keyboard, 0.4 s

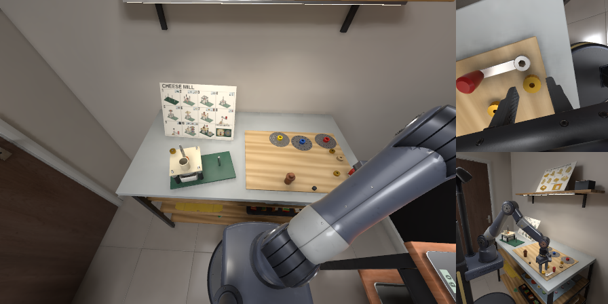R 568 638 310, 0 100 0, -5 0 -100, 44. Base. Camera 680, 0 78 62, 100 0 0

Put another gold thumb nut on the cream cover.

> f16
